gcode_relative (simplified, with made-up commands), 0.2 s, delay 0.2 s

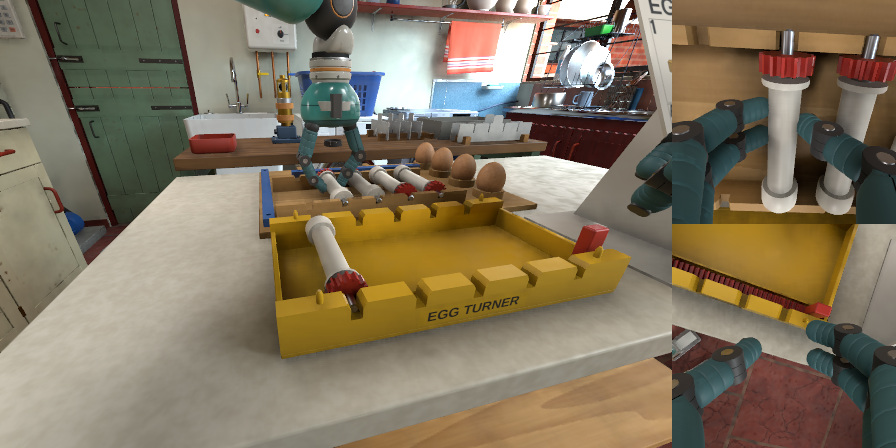R 428 -99 122, 32 23 -92, 83 -54 16, 32, tips 0 -25 145, 12 24 147, -12 24 146. L 607 213 40, 1 0 -100, 58 -81 0, 16, tips 0 17 145, 12 -17 146, -12 -17 147. Base. Head 22 25. Camera 187 35 171, 84 34 -42, 38 -93 0

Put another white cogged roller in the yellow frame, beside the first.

T1 G91 G1 X0.0 Y0.0 Z0.0 A0.0 B0.0 C0.0 S32.0
T2 G91 G1 X0.1 Y-0.1 Z18.5 A0.0 B0.0 C0.0 S2.0
